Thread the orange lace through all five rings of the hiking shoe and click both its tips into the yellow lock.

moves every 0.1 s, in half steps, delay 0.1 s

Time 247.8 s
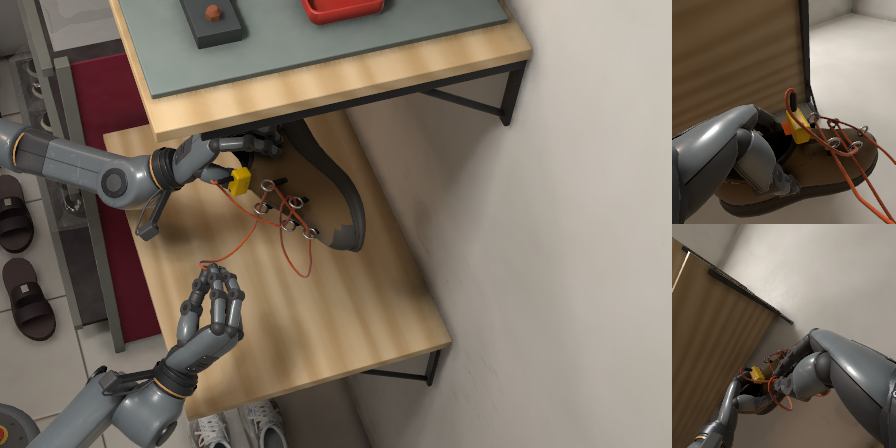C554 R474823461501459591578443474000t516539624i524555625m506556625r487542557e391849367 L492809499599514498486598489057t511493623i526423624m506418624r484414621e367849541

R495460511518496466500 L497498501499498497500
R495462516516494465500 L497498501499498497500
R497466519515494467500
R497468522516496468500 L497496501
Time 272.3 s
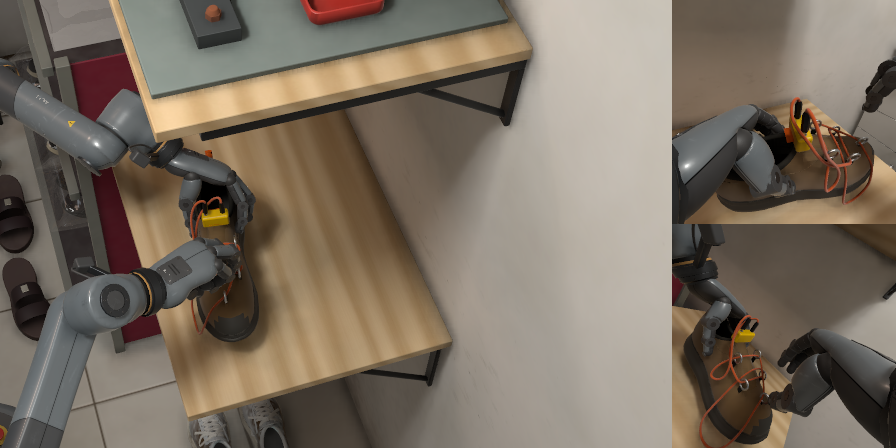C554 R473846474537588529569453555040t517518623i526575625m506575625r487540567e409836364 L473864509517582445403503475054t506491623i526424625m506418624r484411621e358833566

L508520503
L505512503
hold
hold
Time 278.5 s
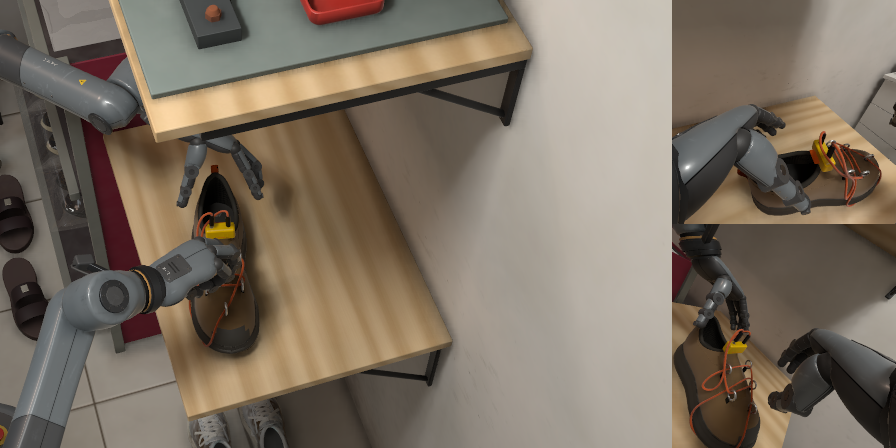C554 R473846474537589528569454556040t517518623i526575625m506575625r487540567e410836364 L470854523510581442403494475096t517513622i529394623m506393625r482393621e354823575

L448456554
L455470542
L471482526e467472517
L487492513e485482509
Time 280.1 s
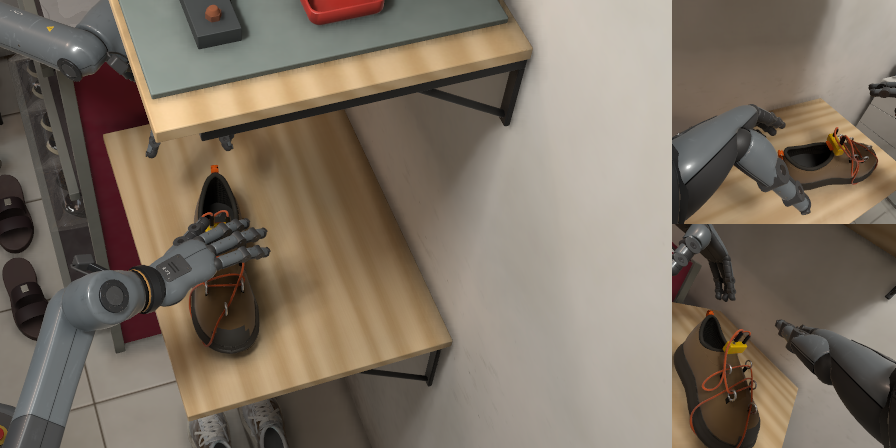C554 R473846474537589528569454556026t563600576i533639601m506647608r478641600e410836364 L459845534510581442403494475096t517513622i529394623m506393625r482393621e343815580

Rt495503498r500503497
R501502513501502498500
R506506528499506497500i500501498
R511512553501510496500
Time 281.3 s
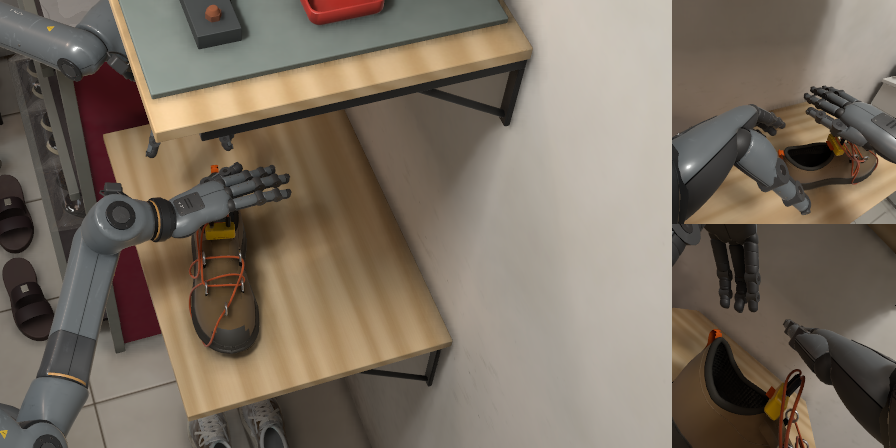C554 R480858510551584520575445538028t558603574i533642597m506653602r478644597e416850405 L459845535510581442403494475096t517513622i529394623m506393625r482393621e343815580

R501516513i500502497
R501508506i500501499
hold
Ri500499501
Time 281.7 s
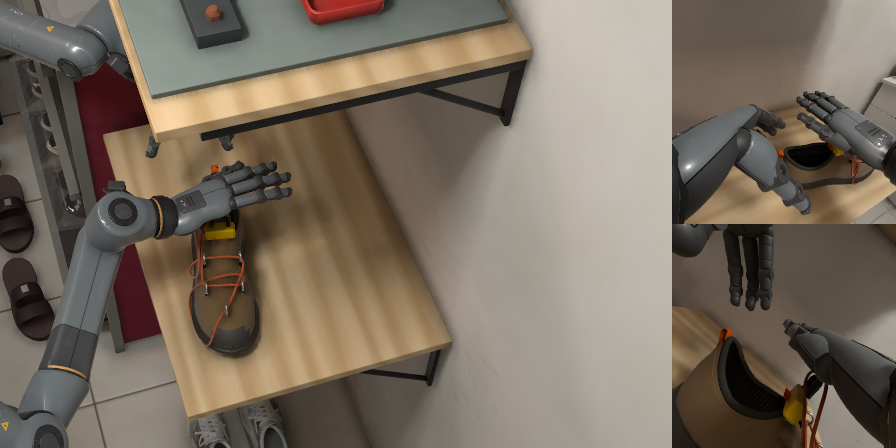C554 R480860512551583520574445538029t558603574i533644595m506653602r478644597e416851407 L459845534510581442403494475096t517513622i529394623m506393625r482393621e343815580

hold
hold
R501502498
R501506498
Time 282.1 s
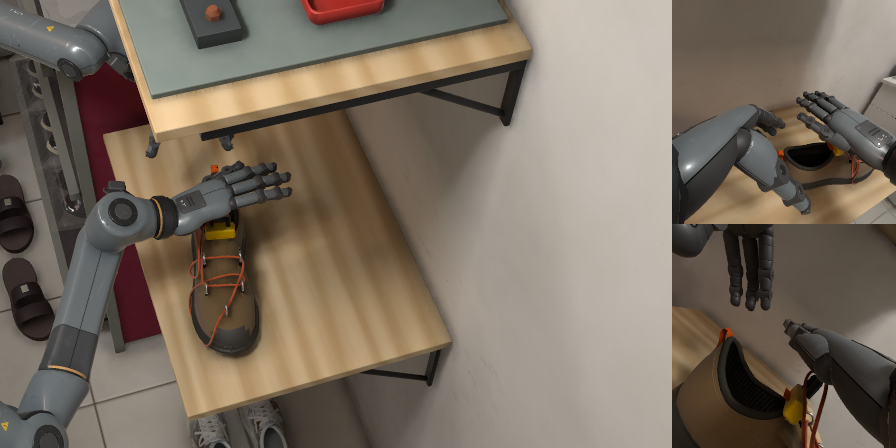C554 R481860512551583521574445538028t558603574i533643596m506653602r478644597e416851407 L459845534510581442403494475096t517513622i529394623m506393625r482393621e343815580

R500510500
R500510500
R500508500
R500508500
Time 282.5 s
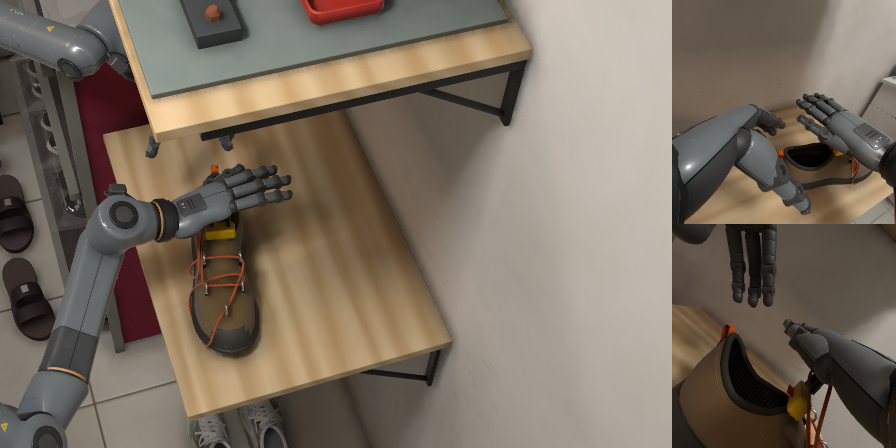C554 R481862512551583520574445538028t558603574i533643596m506653602r478644597e415851407 L459845534510581442403494475096t517513622i529394623m506393625r482393621e343815580

R500510500
R498510499
R498508499
R500508500
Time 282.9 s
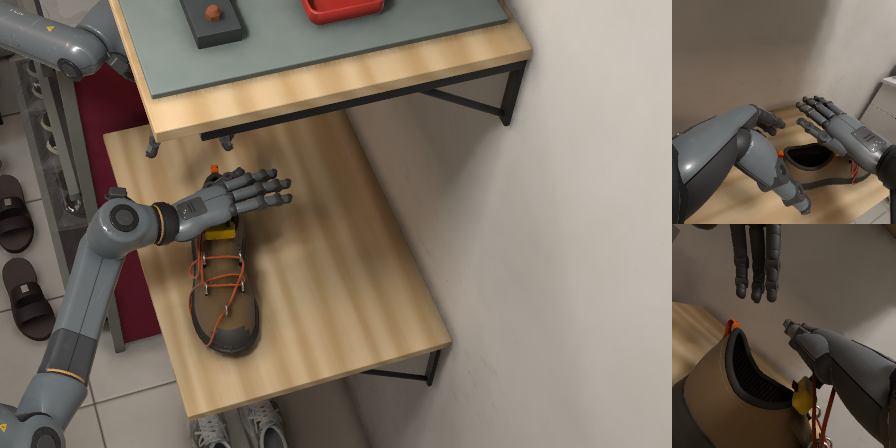C554 R480864512551583520574445538028t558603574i533643596m506653602r478644597e414851407 L459845534510581442403494475096t517513622i529394623m506393625r482393621e343815580

R500508500
R500508500
R500510500
R500512500
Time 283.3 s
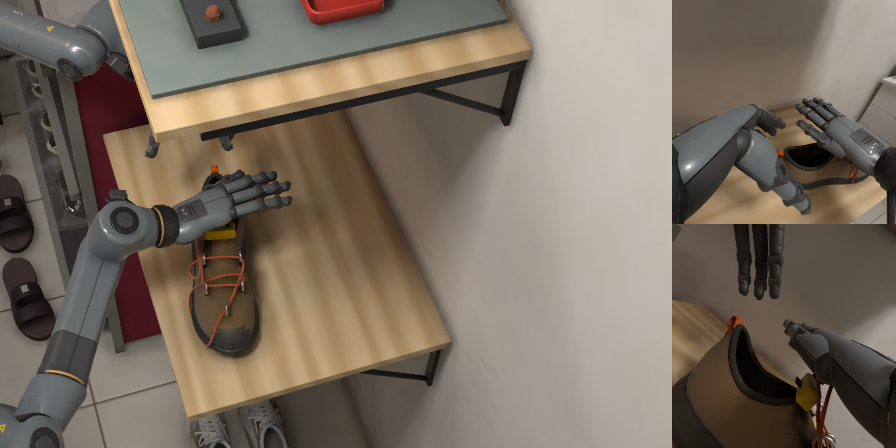C554 R480866512551583521574445538028t558603574i533643596m506653602r478644597e414852407 L459845534510581442403494475096t517513622i529394623m506393625r482393621e343815580

R500512500
R500514500
R501518498
R503520499
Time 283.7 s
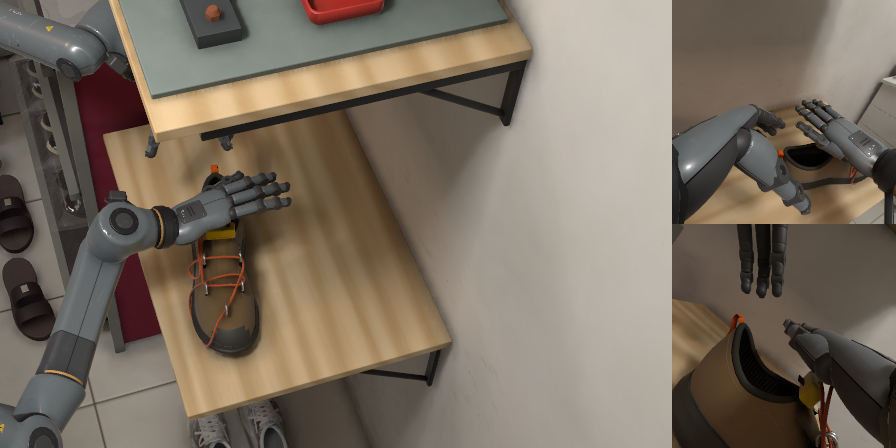C554 R480867512551583520574445538028t558603574i533643596m506653602r478644597e414852407 L459845534510581442403494475096t517513622i529394623m506393625r482393621e343815580

R503522499
R504524498
R504528498
R506530499
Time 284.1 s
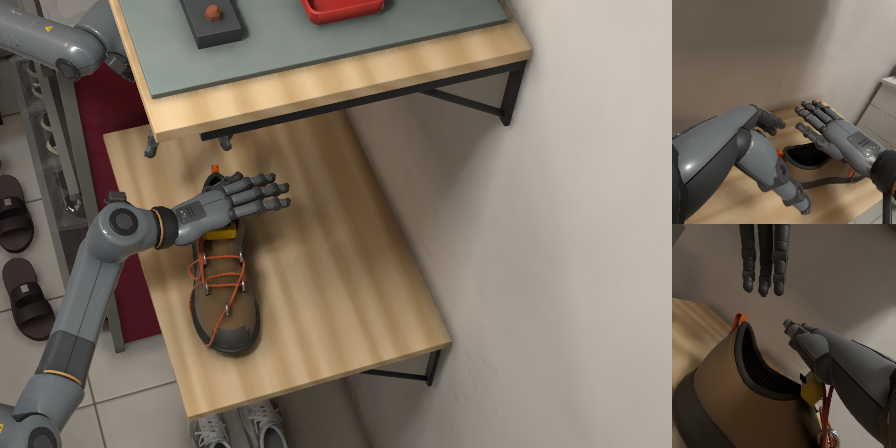C554 R480867512551584520575445538028t558603574i533643596m506653602r478644597e414852407 L459845534510581442403494475096t517513622i529394623m506393625r482393621e343815580

R506534499
R507536497
R507538497
R507542497
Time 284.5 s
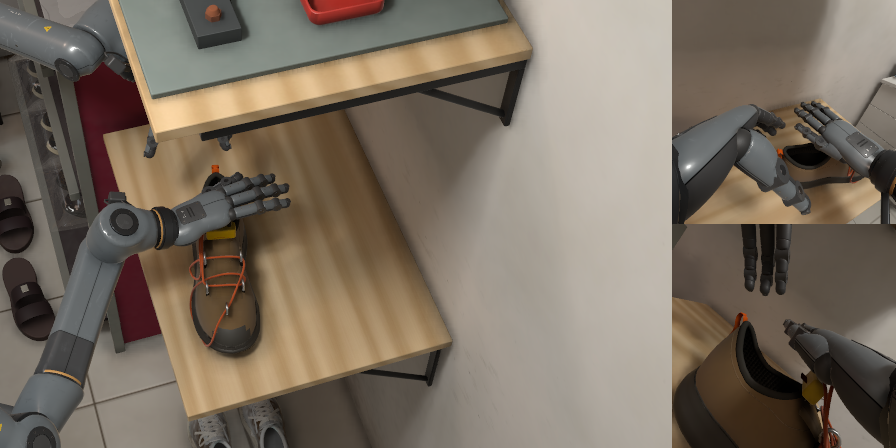C554 R480868512550584520575446539028t558603574i533643596m506653602r478644597e413852407 L459845534510581442403495475096t517513622i529394623m506393625r482393621e343815580

R507542497
hold
hold
hold
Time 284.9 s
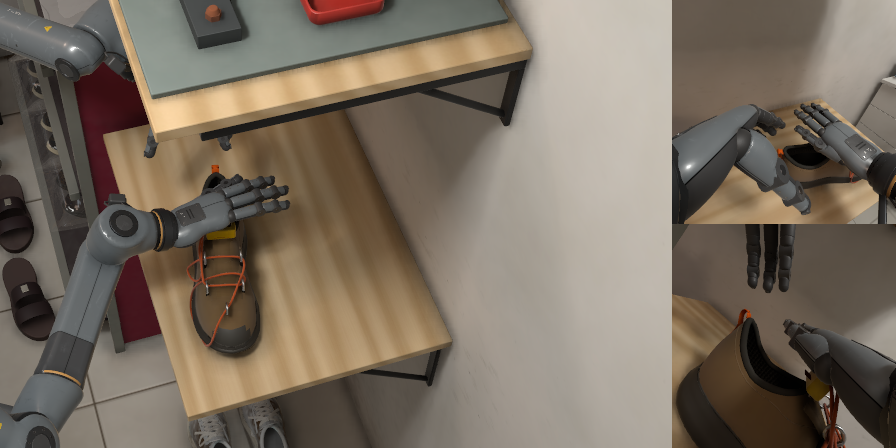C554 R480869512551584520575446539028t558603574i533643596m506653602r478644597e413852407 L459845534510581442403494475096t517513622i529394623m506393625r482393621e343815580

R507524497e501500491
R507516497
R507498497
R507478497r500501499
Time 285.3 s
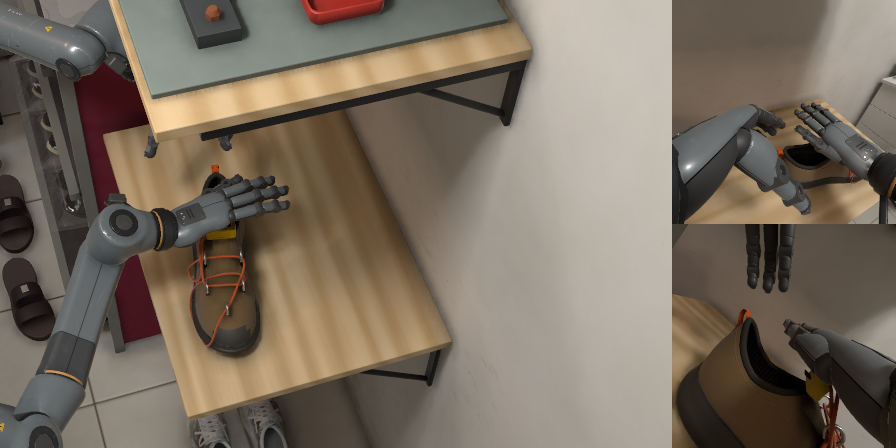C554 R480869512550584519575446539028t558603574i533643596m506653602r478644597e414852407 L459845534510581442403494475096t517513622i529394623m506393625r482393621e343815580

R507458497
R502446494
R499448480r500499501
R503452463r500499501e508490469
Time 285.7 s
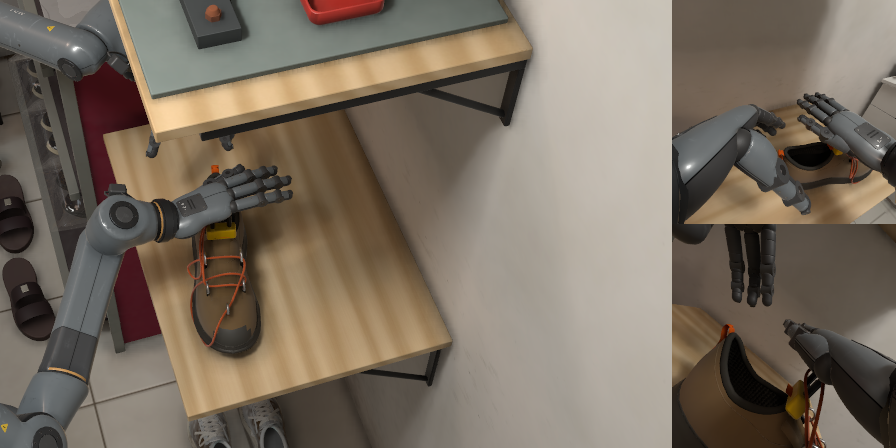C554 R481859510551583520574445538028t558603574i533643596m506653602r478645596e415851406 L459845535510581442403494475096t517513622i529394623m506393625r482393621e343815580

R504460443e506490451
R505462427e499490437
R507464416e492490428
R508466415499500502500e491486427
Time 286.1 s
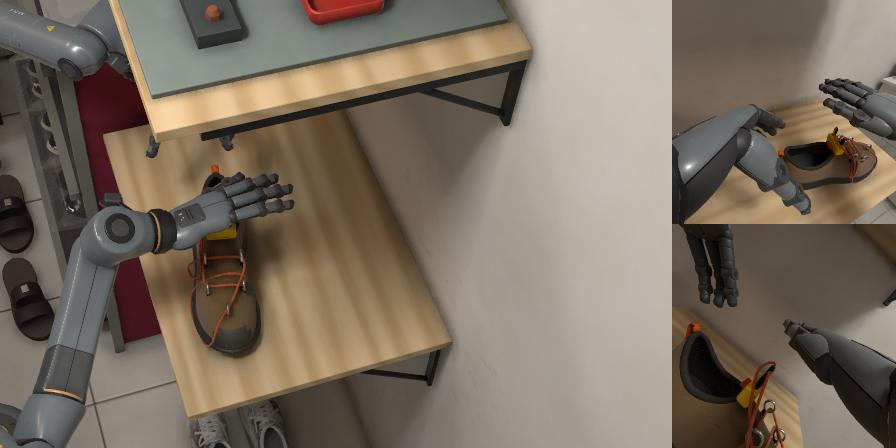C554 R482850495552583521574444538028t558603574i533643596m506653602r478644597e415849392 L459845534510581442403494475096t517513622i529394623m506393625r482393621e343815580

R507470421e487484432
R506472430e487482439
R504480447e489486455
R503488466e493490471
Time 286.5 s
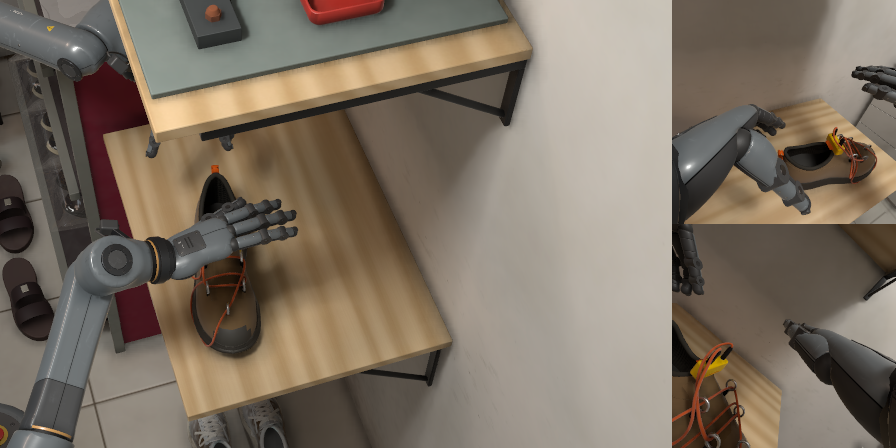C554 R483844480551583520574445538028t558603574i533643596m506653602r478644597e413845379 L459845534510581442403494475096t517513622i529394623m506393625r482393621e343815580

R503494485
hold
hold
hold
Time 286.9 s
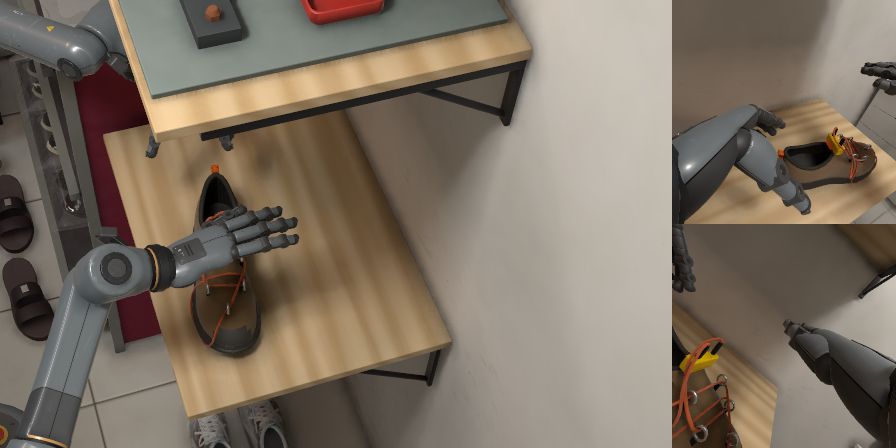C554 R483843478551584520574445538028t558603574i533643596m506653602r478644597e412844378 L459845535510581442403494475096t517513622i529394623m506393625r482393621e343815580

hold
hold
hold
R500502500
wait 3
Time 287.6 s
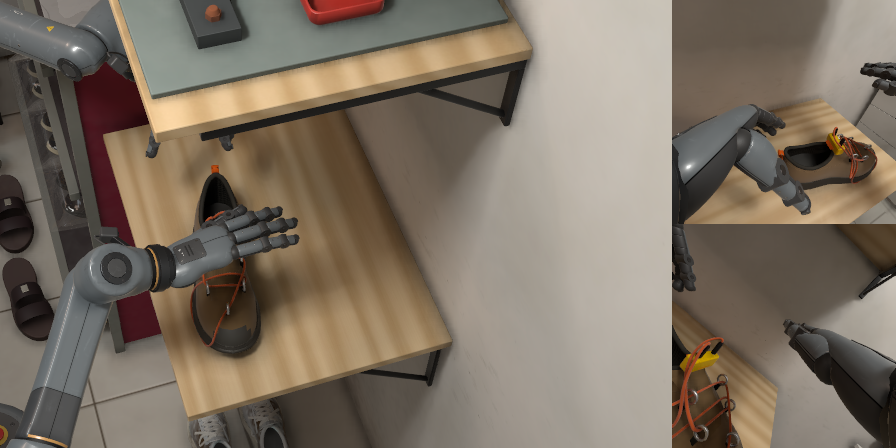C554 R483843478551584520574445538028t558603574i533643596m506653602r478644597e412844378 L459845534510581442403494475096t517513622i529394623m506393625r482393621e343815580

hold
hold
hold
hold
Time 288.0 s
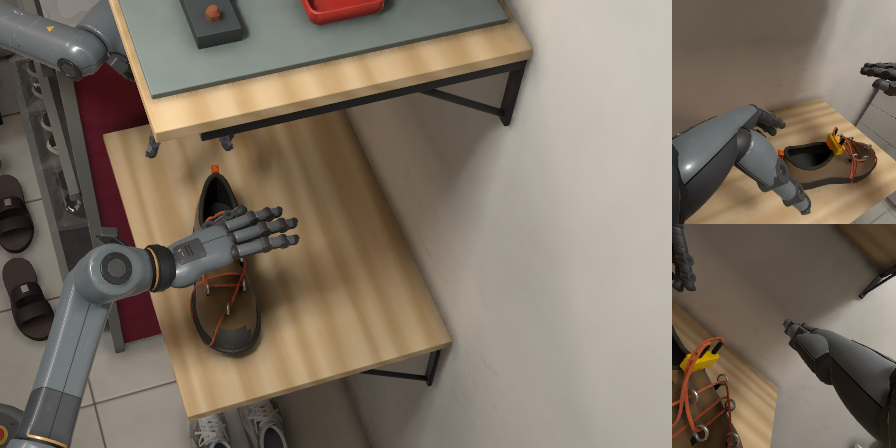C554 R483843478551584520575445538028t558603574i533643596m506653602r478644597e412844378 L459845534510581442403494475096t517513622i529394623m506393625r482393621e343815580

hold
hold
hold
hold
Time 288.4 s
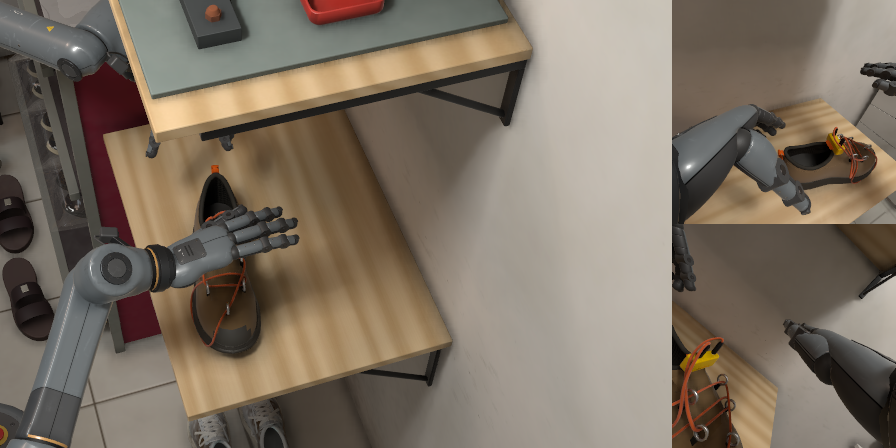C554 R483843478551584520575445538028t558603574i533643596m506653602r478644597e412844378 L459845534510581442403494475096t517513622i529394623m506393625r482393621e343815580

done
